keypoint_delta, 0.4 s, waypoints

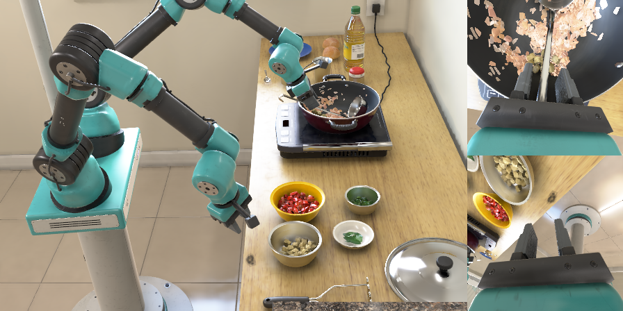R -57 918 1088, 24 94 24, -66 34 -67, 32. L 197 945 1728, 49 87 6, 2 6 -100, 40. Camera 1098, -4 55 83, 100 8 0

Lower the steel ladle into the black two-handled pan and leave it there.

R500500500 L477445498501500500501500500
